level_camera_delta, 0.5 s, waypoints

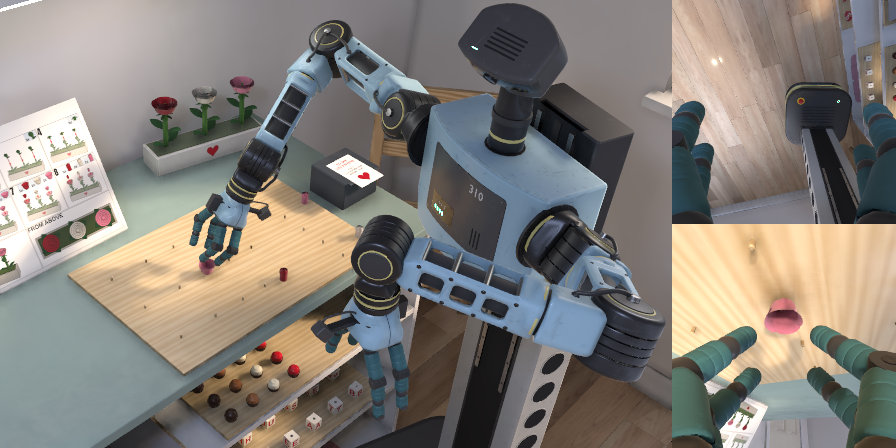R -171 1141 1381, -44 87 -23, 46 0 -89, 38, tips 18 -28 131, 19 27 131, -19 27 131, -19 -27 131. L 113 902 847, 0 100 0, -49 0 87, 112, tips 19 66 131, 19 -66 131, -19 -66 131, -19 66 131. Base. Camera 2012, 5 61 79, 100 -8 0

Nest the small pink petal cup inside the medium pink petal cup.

R488523495500500500499i500500500m500499500r500500500 L500500500500500500500 B500500500
